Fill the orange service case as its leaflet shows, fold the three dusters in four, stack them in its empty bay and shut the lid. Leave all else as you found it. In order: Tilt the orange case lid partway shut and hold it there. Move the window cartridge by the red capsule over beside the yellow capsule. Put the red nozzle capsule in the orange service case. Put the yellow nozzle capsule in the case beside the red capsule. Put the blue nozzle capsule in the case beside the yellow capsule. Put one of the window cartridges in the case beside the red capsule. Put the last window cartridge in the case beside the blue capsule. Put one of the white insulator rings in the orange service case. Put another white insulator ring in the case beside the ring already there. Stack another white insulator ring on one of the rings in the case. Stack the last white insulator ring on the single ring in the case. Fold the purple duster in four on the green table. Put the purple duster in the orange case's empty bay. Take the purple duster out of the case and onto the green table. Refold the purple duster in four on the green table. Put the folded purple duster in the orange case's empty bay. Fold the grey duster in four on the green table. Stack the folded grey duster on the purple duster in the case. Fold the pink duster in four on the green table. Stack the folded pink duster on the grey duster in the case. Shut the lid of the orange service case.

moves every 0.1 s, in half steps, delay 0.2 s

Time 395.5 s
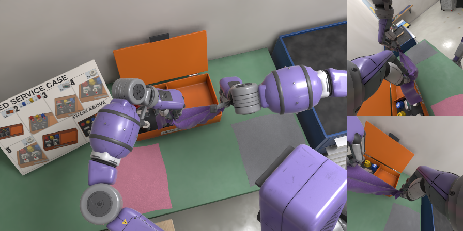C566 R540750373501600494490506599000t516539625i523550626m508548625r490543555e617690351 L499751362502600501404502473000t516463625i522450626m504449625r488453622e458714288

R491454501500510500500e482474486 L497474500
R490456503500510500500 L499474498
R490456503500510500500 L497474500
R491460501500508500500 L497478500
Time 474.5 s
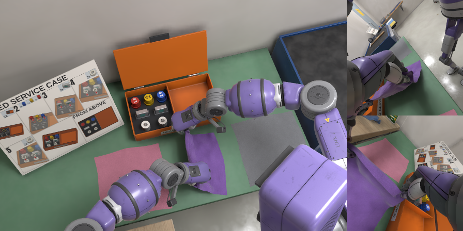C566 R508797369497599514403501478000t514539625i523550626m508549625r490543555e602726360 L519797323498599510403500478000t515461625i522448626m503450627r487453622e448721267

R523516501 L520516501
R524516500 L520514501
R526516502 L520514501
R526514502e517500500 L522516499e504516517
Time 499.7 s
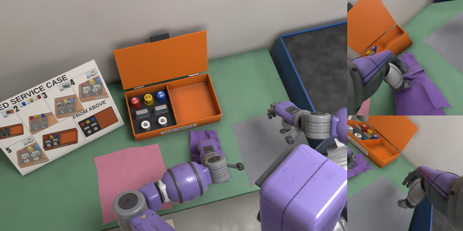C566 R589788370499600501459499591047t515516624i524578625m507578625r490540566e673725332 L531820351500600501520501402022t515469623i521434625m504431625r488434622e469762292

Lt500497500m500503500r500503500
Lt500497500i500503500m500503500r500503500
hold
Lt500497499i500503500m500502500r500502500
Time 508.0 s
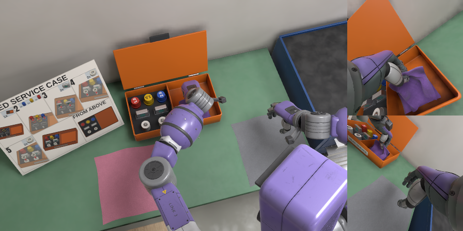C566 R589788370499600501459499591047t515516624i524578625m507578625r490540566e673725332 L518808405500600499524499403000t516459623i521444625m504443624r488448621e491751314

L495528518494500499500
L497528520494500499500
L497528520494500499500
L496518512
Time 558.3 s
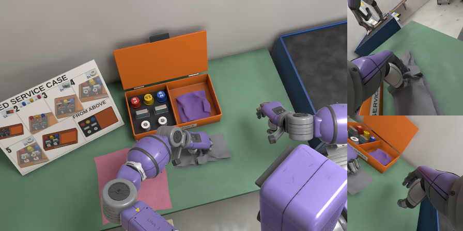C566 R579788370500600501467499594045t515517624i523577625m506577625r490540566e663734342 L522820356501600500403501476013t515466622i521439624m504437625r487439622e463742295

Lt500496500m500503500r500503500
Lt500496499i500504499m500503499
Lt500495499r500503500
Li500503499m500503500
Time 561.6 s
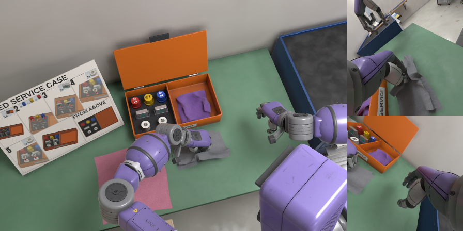C566 R579788370500600501467499594045t515517624i523577625m506577625r490540566e663734342 L522813356501600500403501476000t515458622i521446625m504448624r487452622e462738294

L500486500
hold
hold
L500500500
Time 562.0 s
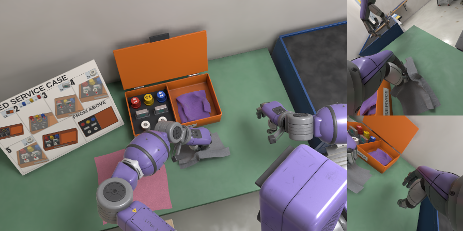C566 R579788370500600501467499594045t515517624i523577625m506577625r490540566e663733342 L522809356501600500403501476000t515458622i521446625m504448624r487452622e461735294

L500498500
L500488500
L500478500
L500474500
L500474500
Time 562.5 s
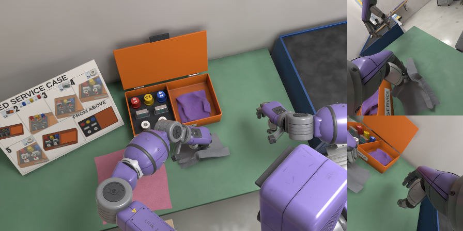C566 R579788370500600501467499594045t515517624i523577625m506577625r490540566e663733342 L522806356501600500403501476000t515458622i521446625m504449624r487452622e461734294

L500474500
L500474500
L500484500
L500494500
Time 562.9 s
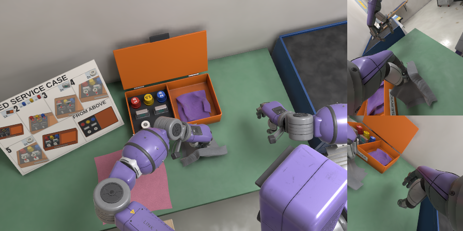C566 R579788370500600501467499594045t515517624i523577625m506577625r490540566e663733342 L522801356501600500403501476000t515458622i521446625m504449624r487452622e460732293

hold
hold
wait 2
L503508500
L506514501
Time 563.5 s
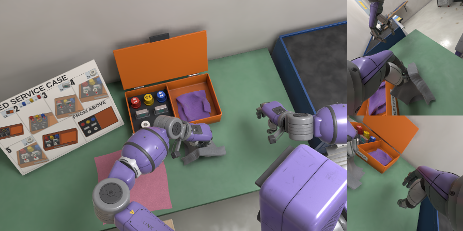C566 R579788370500600501467499594045t515517624i523577625m506577625r490540566e663733342 L522800356501600500403501476000t515458622i521446625m504449624r487452622e460731293

L508516501
L508516501
L508518501
L507518503
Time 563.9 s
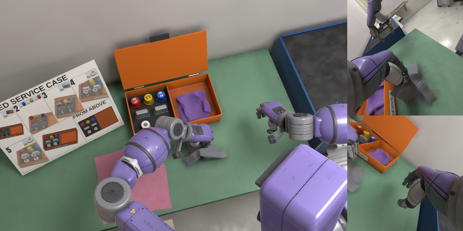C566 R579788370500600501467499594045t515517624i523577625m506577625r490540566e663733342 L523803356501600500403501476000t515458622i521446625m504449624r487452622e461733294

L507518503e506502508
L507518503
L507516503
L507516503
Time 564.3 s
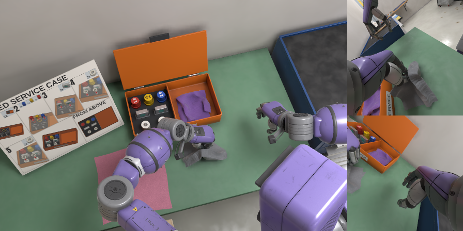C566 R579788370500600501467499594045t515517624i523577625m506577625r490540566e663734342 L525807356501600500403501476000t515458622i521446625m504449624r487452622e462734296

L508518501
L507516500
hold
L501504502
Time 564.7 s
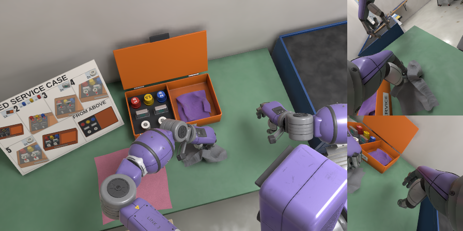C566 R579788370500600501467499594045t515517624i523577625m506577625r490540566e663734342 L527811357501600500403501476000t515458622i521446625m504449624r487452622e464736297

hold
L500500500
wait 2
L499500498512500504500
L498502497523500505500
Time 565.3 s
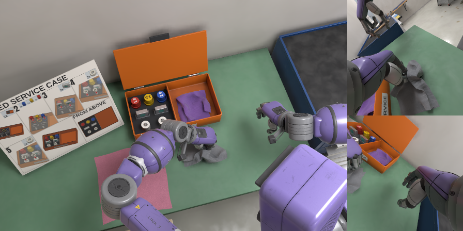C566 R579788370500600501467499594045t515517624i523577625m506577625r490540566e663734342 L527811357501600500403501476000t515458622i521446625m504449624r487452622e464737297

L495502493527500508500
L495502493527500508500
L497502495527500508500e488476486
L497504495529500506500
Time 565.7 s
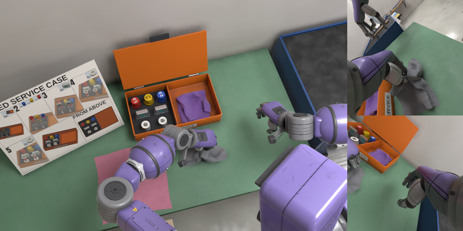C566 R579788370500600501467499594045t515517624i523577625m506577625r490540566e663734342 L526811357496599516403500476000t515458622i521446625m504449624r487452622e460734293

L497504495529500506500
L495504493527500508500
L498502494527502508500
L497504495529502506500
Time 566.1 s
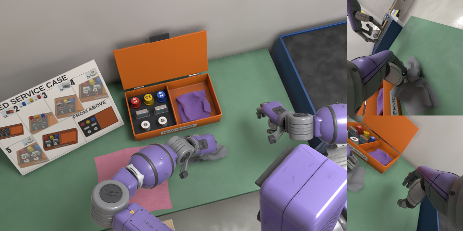C566 R579788370500600501467499594045t515517624i523577625m506577625r490540566e663734342 L525812356492593536403501476000t515458622i521446625m504448624r487452622e458731290

L496504498529500506500
L495504496530498508500
L495504496530500508500
L495504496530500508500
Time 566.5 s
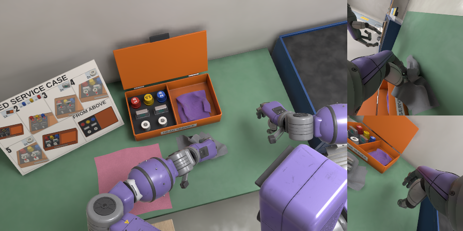C566 R579788370500600501467499594045t515517624i523577625m506577625r490540566e663734342 L524812356488583554403501476000t515458622i521446625m504448624r487452622e454744281

L496504498530500508500
L495506496527500508500
L496506498527500508500
L496506498527500508500
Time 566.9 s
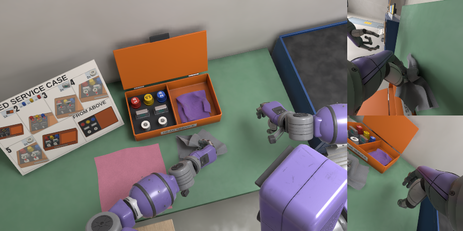C566 R579788370500600501467499594045t515517624i523577625m506577625r490540566e663734342 L523812356483570570403501476000t515458622i521446625m504448624r487452622e454755271

L496504498518500505500
L499500498508500501500
hold
hold
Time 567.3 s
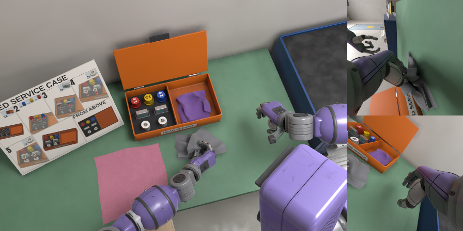C566 R579788370500600501467499594045t515517624i523577625m506577625r490540566e663734342 L522813356481558579403501476000t515458622i521445625m504448624r487452622e455762265

hold
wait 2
L500500503489500498500
L499498506477500495500
L499496506471500494500
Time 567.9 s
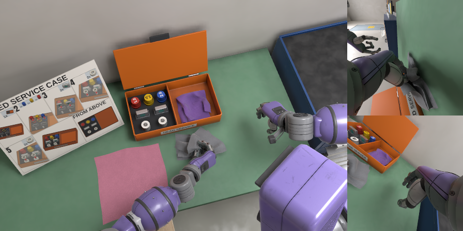C566 R579788370500600501467499594045t515517624i523577625m506577625r490540566e663734342 L522813356481558579403501476000t515458622i521445625m504448624r487452622e455761266

L499498506470500492500
L498498504470500492500
L499498506471500494500e501430550
L499498506471500494500
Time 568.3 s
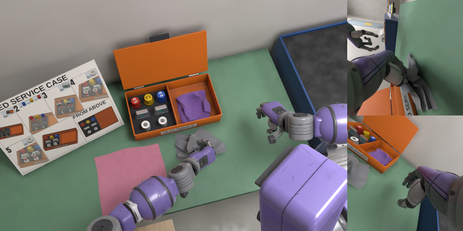C566 R579788370500600501467499594045t515517624i523577625m506577625r490540566e663734342 L522813356485575564403501476000t515458622i521446625m504448624r487452622e454749276

L497498507471500494500
L499498506470500492500
L499498506470500492500e529418558
L497498507471500494500e530434550
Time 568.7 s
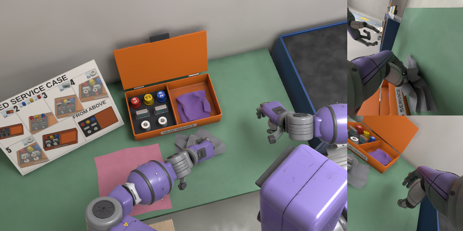C566 R579788370500600501467499594045t515517624i523577625m506577625r490540566e663733342 L522813357488586549403500476000t515458622i521446625m504448624r487452622e456734287

L497500507474498494500
L499502506474498494500
L499504506473500492500
L499506506470500492500
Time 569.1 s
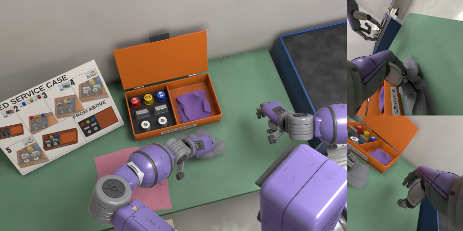C566 R579788370500600501467499594045t515517624i523577625m506577625r490540566e663734342 L522813358492595532403500476000t515458622i521446625m504448624r487452622e460727294

L500510507470500492500
L500512507473500492500
L500516507475500493500
L499516506482500495500
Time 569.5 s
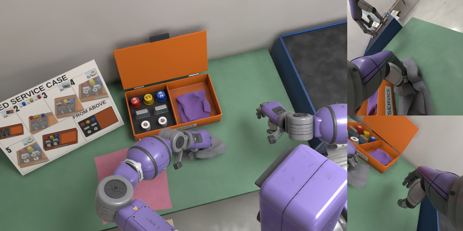C566 R579788370500600501467499594045t515517624i523577625m506577625r490540566e663733342 L522816358498600509403500476000t515458622i521446625m504448624r487452622e463735296

L500516503
L498512501497500500500
L499508498
hold
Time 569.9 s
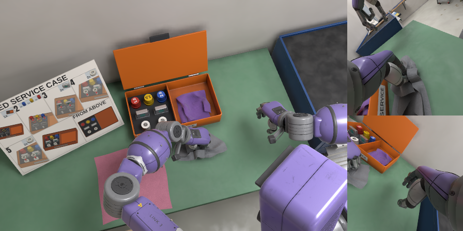C566 R579788370500600501467499594045t515517624i523577625m506577625r490540566e663733342 L522818359500600500403500476000t515458622i521446625m504448624r487452622e465739298

hold
hold
hold
hold
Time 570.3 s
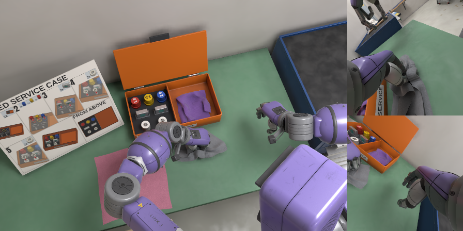C566 R579788370500600501467499594045t515517624i523577625m506577625r490540566e663733342 L521819359500600500403500476000t515458622i521446625m504448624r487452622e465739298

L500502500t502491497i500506498m500498501r500494501
L500504500t500513503i501486502m500480504r499476503
Lt500537503i500464501m500461502r499459501
Lt500544502i500460500m500460500r499462499
Lt500533499i499467497m501468497r501476497
Li499481496m501481496r501488498
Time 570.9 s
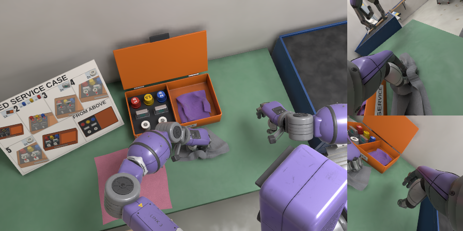C566 R579788370500600501467499594045t515517624i523577625m506577625r490540566e663733342 L521819359500600500403500476041t515479626i521423627m504423627r486421625e465739298

Li500496499m501489497
Li500502501m500500501
Li501505501m500506502
Li500503501
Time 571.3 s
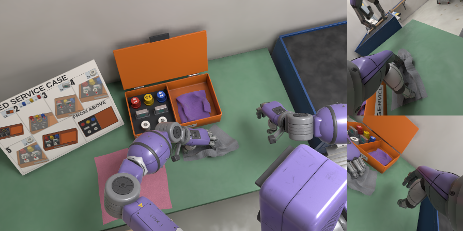C566 R579788370500600501467499594045t515517624i523577625m506577625r490540566e663733342 L521819359500600500403500476089t515502624i521400624m505397623r487403622e465739298

hold
hold
hold
hold
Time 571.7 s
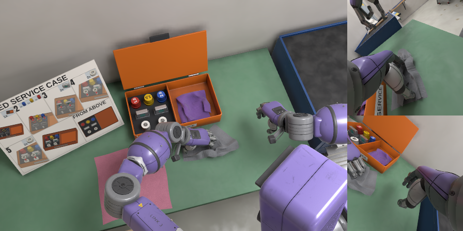C566 R579788370500600501467499594045t515517624i523577625m506577625r490540566e663733342 L521819359500600500403500476084t515503624i521404626m505403625r487403622e465739298

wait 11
L500478500
L500458500
L500446500e492464496
L499450498500498500500e491464494
L492450496500494500500e486464488
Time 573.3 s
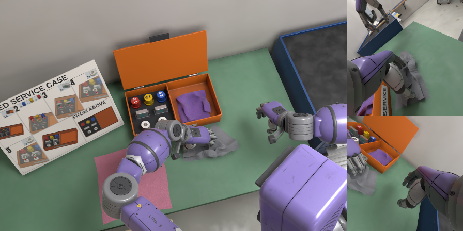C566 R579788370500600501467499594045t515517624i523577625m506577625r490540566e663733342 L521812359500600500403500476084t515503624i521404626m505403625r487403622e464735298

L484454492499490498500
L475456488499484498500
L471460486500480500500
L467464484500478500500
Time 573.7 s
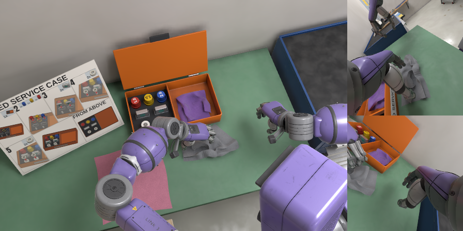C566 R579788370500600501467499594045t515517624i523577625m506577625r490540566e663733342 L518802357501600500405501469084t515503624i521404626m505403625r487403622e460728293

L467464484500478500500
L465468481498478501500e479466461
L463472479498478501500e480468458
L459476477500478500500e479476453
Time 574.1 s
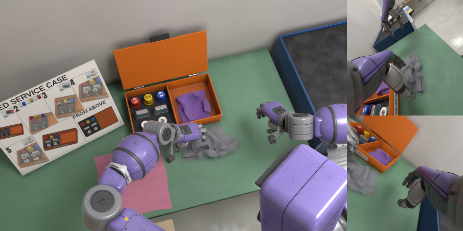C566 R579788370500600501467499594045t515517624i523577625m506577625r490540566e663733342 L511795354500600500411500454084t515503624i521404626m505403625r487403622e455721285

L457482477499478498500e479482449
L457484477500480500500
L455486475500480500500
L457486474500480500500
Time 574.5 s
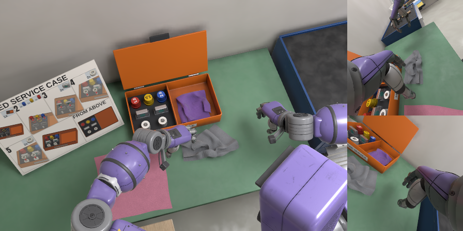C566 R579788370500600501467499594045t515517624i523577625m506577625r490540566e663733342 L501790348500600501421500439084t515503624i521404626m505403625r487403622e451717275

L461488476498482501500
L475492486498488501500
L492498496
hold
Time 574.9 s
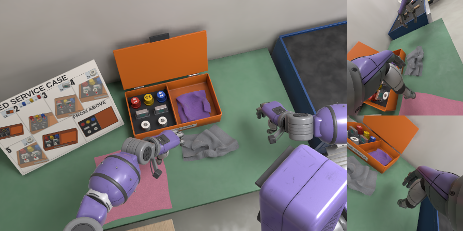C566 R579788370500600501467499594045t515517624i523577625m506577625r490540566e663733342 L495788344500600500428500431084t515503624i521404626m505403625r487403622e448716266

L501500502500500500500
R497502500t500503500i500498500m500497500 L500502500500498500500t500496500i500502500m499503500r501502500
R487508495500498500500i500499500m500499500 L506506501500488500500t500490500i500507500m499509500r501507500
R478514489500496500500t500508499i500497499m500497499r500500499 L511512505500478500500t500487500i500511500m500512500r500511500e501502504
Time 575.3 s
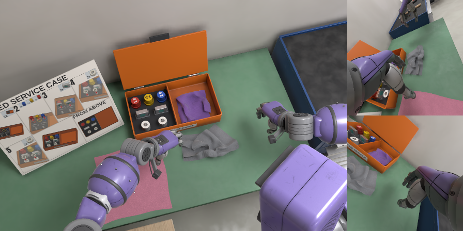C566 R578788370500600501467499594043t515518624i523576625m506576625r490540566e663733342 L495788344500600500429500430081t515501624i521405626m504405625r487404622e448716266

R471518486500494500500t500502500i500496500m500497500r500499500 L516514506500472500500t500487500i500511500m500512500r500511500e500504503
R471518486500492500500t500504500i500498500m500497500r500500499 L516516506500470500500t500488500i500511500m500512500r500511500e500512507
R469516488500492500500t500499501i500500501m500499501r500500501 L517512507502472499500t500489500i500511500m500512500r500511500e503506510
R471520486500494500500t500502500i500499500m500499500r500501500 L517516507502470499500t500501500i500503500m500503500r500507500e503502510
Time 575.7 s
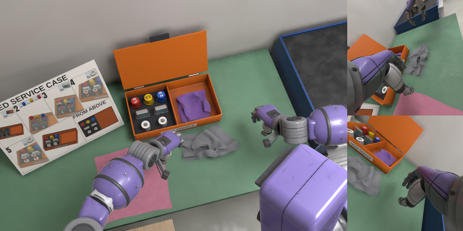C566 R572792368500600501462499593035t515523624i523573625m506573625r490540566e658736345 L498791346500600500444500417050t515485624i521419626m504420625r488418622e448717266

R472516488500494500500t500498500r500500501 L516512506500470500500t500496500i500503500m500501500r500506500
R471518486500494500500 L516516506500472500500t500501500i500503500m500502500r500502500
R471520486500494500500 L516516506500472500500t500496500i500506500m500505500r500503500
R471518486500494500500 L515514507502470499500t500499500i500502500m500501500
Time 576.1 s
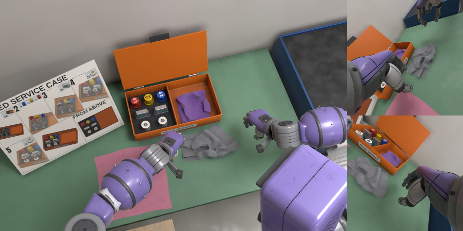C566 R567795365500600501459499591035t515522624i523572625m506572625r490540566e653738349 L501794347500600500461500408043t515482624i521424626m504424625r488425622e449718270

R472518488500494500500 L516514506502470499500t500490499i500506499m500502500
R473520490500494500500 L517516507500470500500t500499500i500501500
R474524491 L517518507501470502500t500496499i500503499
R476528490500496500500 L519522506501472502500t500502500i500498500
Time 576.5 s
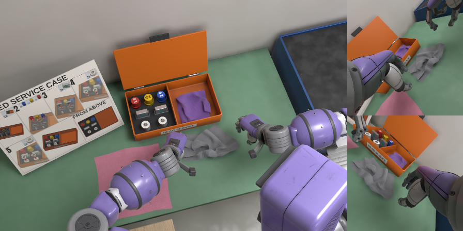C566 R560800362500600501455499589036t515521624i523572625m506572625r490540566e647742351 L505798348500600500484501401034t515477624i521429625m504427625r488427622e450723274

R480528492e477512509 L519526506500472500500e514522537
R483532493500498500500 L522532507500472500500e516524540
R485532496 L522538507502478499500e518530536
R487532495 L519542506502486499500
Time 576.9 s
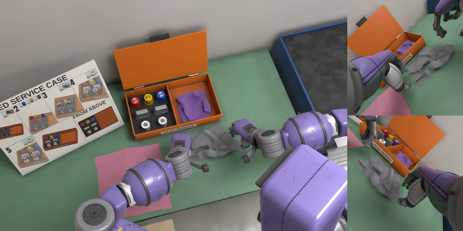C566 R556805361500600501453499588036t515521624i523572625m506572625r490540566e642745353 L509803350500600501502501400035t515478624i521428625m504428625r488427622e453728281

R488534496 L518548505500490500500
R488534496 L517546503500492500500
R492528499 L511536502
R497520500 L503524500
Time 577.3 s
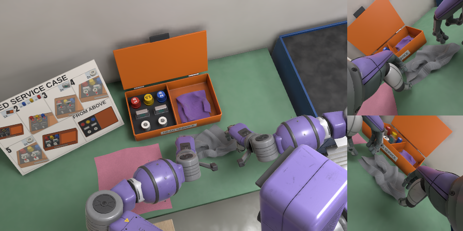C566 R553812360500600501453499588036t515521624i523572625m506572625r490540566e638749353 L513812351500600501511501401035t515478624i521428625m504428625r488427622e456736287

R500518500 L499518498
R500518500 L499518498
R500518500 L500518500
R500518500 L500518500
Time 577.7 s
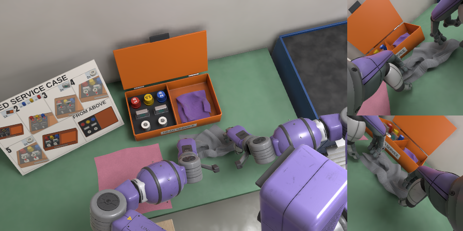C566 R553817360500600501453499588036t515521624i523572625m506572625r490540566e638752352 L513817351500600501512501401035t515478624i521428625m504428625r488427622e457739287

R500514500 L500514500
R500508500 L500508500
R502506499 L500506500e503498508
R502506499 L500506500e503498508
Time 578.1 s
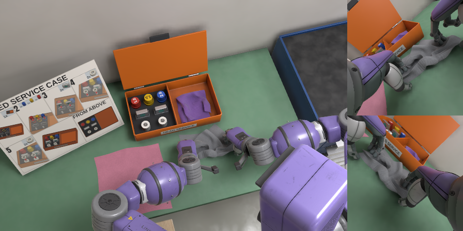C566 R553819360500600501453499588036t515521624i523572625m506572625r490540566e637753352 L513819351500600501511501401035t515478624i521428625m504428625r488427622e458741287

hold
hold
Rt500502500i500498500m500498500 Lt500499500i500502500m500502500r500504500
Rt500504500i500496500m500496500 Lt500496500i500504500m500504500r500506500
Lr500506500
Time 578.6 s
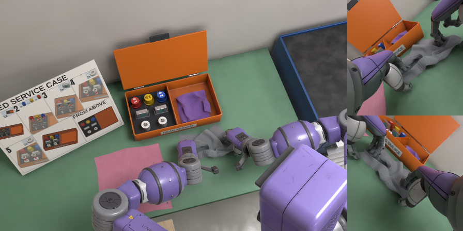C566 R553820360500600501453499588035t515522624i523571625m506571625r490540566e638754352 L513820351500600502511502401034t515478624i521429625m504429625r488429622e458740288

Rt500504500i500496500m500496500 Li500504500m500504500r500506500
Rt500503500i500496500m500496500 Lt500497500i500504500m500504500r500506500
Rt500503500m500496500 L500504500498498501500t500497500i500504500m500504500r500506500
Rt500503500i500496500m500496500 Lt500496500i500504500m500504500r500506500
